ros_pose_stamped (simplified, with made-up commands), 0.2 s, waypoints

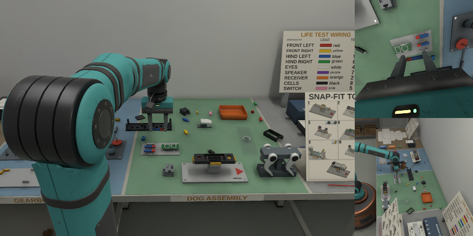R 592 62 101, 0 1 -100, -29 96 1, 43. Camera -208 -238 616, 84 24 -48, 27 -96 0
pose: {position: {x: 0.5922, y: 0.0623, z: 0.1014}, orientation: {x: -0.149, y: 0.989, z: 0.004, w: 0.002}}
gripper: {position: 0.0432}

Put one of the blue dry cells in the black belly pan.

pose: {position: {x: 0.5707, y: -0.0044, z: 0.1154}, orientation: {x: -0.149, y: 0.989, z: 0.002, w: 0.000}}
gripper: {position: 0.0366}
